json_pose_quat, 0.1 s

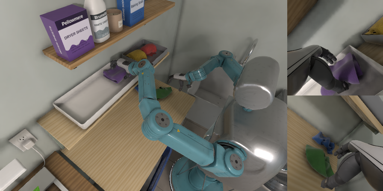R 475 -205 1001, 14 0 -99, 98 -17 14, 79, tips 15 0 125, 21 94 126, 4 94 126. L 715 93 1210, 47 -1 -88, -88 0 -47, 72, tips 16 -3 124, 21 -90 126, 4 -90 125. Base. Camera 229 590 1787, 36 -56 -75, -82 -57 3
{"right": {"position": [0.475, -0.205, 1.001], "rotation": [0.044, 0.762, 0.643, 0.056], "gripper": 0.079, "thumb": [0.015, 0.000, 0.125], "index": [0.021, 0.094, 0.126], "middle": [0.004, 0.094, 0.126]}, "left": {"position": [0.715, 0.093, 1.210], "rotation": [0.168, -0.686, 0.686, -0.174], "gripper": 0.072, "thumb": [0.016, -0.003, 0.124], "index": [0.021, -0.090, 0.126], "middle": [0.004, -0.090, 0.125]}, "base": [0.000, 0.000, 0.000]}

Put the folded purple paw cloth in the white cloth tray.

{"right": {"gripper": 0.080, "thumb": [0.016, -0.001, 0.124]}, "left": {"position": [0.714, 0.093, 1.210], "rotation": [0.166, -0.687, 0.687, -0.170], "gripper": 0.078, "thumb": [0.016, 0.002, 0.124], "index": [0.021, -0.090, 0.125]}}
